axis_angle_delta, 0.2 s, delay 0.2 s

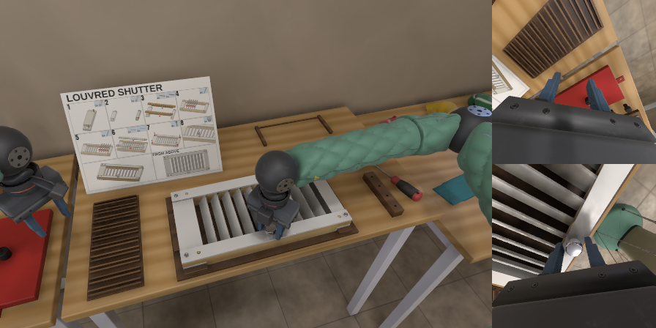R 547 2 69, 0 0 -100, -77 -64 0, 40. L 649 482 161, 0 0 -100, -66 75 0, 50. Base. Camera 139 193 736, 68 -21 -70, -29 -96 1

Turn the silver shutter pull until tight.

right position: 0.0 0.0 0.0; rotation: 0.00 0.00 1.00 50.7
left position: 0.0 0.0 0.0
base: 0.0 0.0 0.0
